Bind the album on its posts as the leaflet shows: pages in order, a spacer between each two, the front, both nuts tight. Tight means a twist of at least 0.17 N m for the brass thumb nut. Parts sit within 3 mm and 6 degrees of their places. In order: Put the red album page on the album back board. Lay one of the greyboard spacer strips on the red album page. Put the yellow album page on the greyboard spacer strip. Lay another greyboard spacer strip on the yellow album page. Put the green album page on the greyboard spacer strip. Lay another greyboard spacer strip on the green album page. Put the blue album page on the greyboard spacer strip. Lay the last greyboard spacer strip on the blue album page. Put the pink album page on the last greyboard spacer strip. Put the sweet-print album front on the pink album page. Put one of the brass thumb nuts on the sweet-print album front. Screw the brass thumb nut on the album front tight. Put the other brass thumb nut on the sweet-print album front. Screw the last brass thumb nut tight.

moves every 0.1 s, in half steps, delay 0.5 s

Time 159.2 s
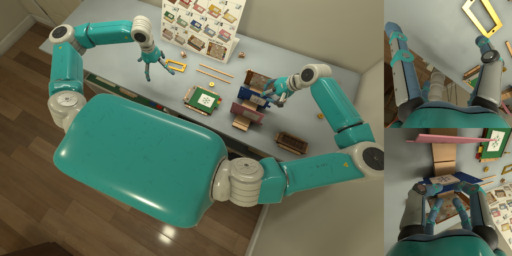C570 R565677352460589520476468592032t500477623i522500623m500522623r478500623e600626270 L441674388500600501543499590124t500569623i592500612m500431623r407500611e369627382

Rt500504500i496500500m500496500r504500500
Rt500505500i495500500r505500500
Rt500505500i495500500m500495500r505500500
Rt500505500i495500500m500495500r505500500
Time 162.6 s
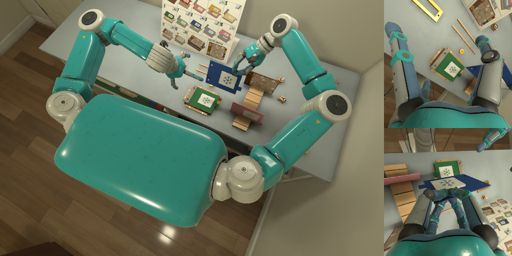C570 R526655366436573475479515597002t500493622i507500623m500508622r492500623e580626310 L480656366524584549537446575124t500569623i592500612m500431623r407500611e410612384

L512502497
hold
hold
hold
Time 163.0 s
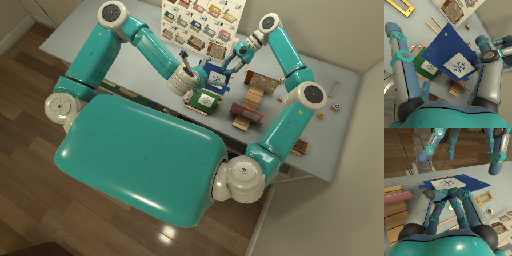C570 R519656367430561462476530592002t500493622i507500623m500508622r492500623e573629317 L498654359530574561534433566124t500569623i592500612m500431623r407500611e428604377

Ri485499490r514499492
Ri485499490r514499492
Ri485499491r514499492 L499498498
Ri485499491r514499492
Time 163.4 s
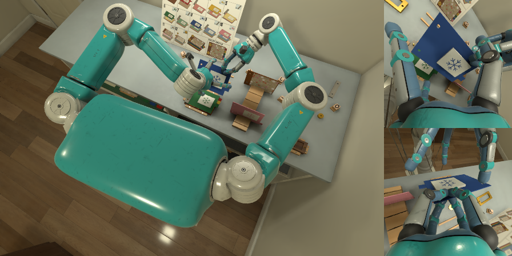C570 R519656367430561463477530593002t500493622i507500623m500508622r492500623e573629317 L502655358530574560533432566124t500569623i592500612m500431623r407500611e432605375

Ri485499491r514499492
Ri484499490r514499492 L500500500
Ri484498490r514498492 L506510506503502498500
Ri484498491r514498492 L512522512505504497500
